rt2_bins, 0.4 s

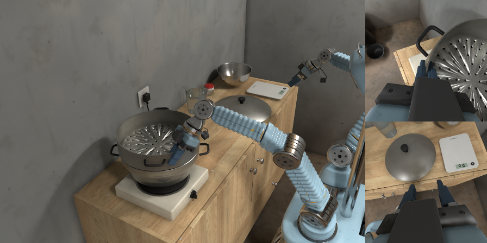R 378 -402 914, 64 0 -77, -1 -100 0, 56. L 544 491 949, 35 51 -78, 85 -53 3, 8. Camera -56 1297 1735, 47 -71 -53, -85 -53 -5

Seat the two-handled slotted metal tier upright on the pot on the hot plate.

0 128 128 128 128 128 128 103 128 128 124 129 130 128 255
